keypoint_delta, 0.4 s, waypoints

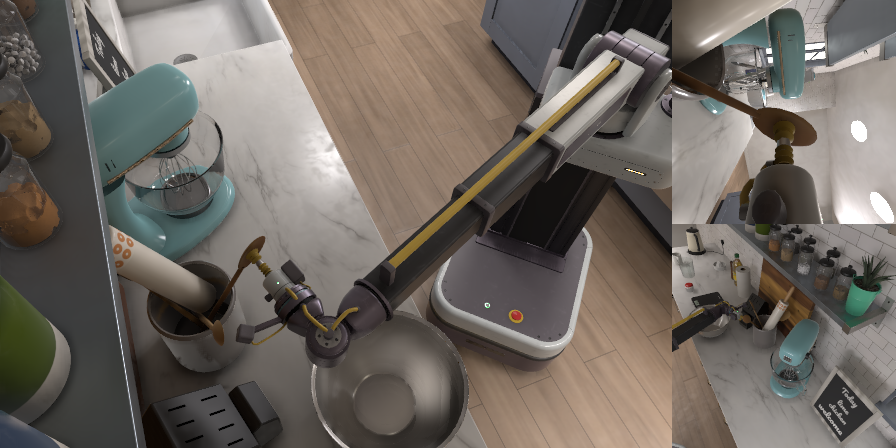R -142 771 466, -65 -12 75, -4 -98 -19, 0. Camera 1012, 0 83 56, 100 0 0

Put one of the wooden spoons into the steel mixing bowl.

R569369539503510502501510503
